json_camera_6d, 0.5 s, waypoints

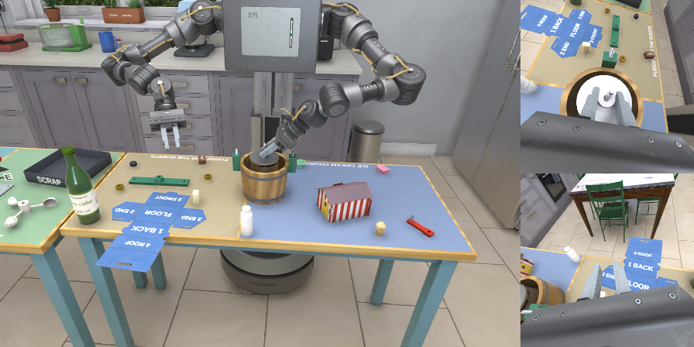R -270 -84 1042, 25 90 -37, -95 15 -27, 21. L 14 -73 1150, -72 54 44, 14 -52 85, 29. Base. Camera 702, 1 -85 -52
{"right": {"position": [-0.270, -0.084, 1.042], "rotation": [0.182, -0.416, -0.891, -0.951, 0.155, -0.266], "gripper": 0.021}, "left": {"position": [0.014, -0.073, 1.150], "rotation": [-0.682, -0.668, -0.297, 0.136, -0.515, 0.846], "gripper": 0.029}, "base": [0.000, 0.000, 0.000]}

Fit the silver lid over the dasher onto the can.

{"right": {"position": [-0.270, -0.084, 1.042], "rotation": [0.182, -0.417, -0.891, -0.951, 0.155, -0.266], "gripper": 0.021}, "left": {"position": [0.014, -0.064, 1.157], "rotation": [-0.682, -0.667, -0.300, 0.132, -0.516, 0.847], "gripper": 0.001}, "base": [0.000, 0.000, -0.001]}
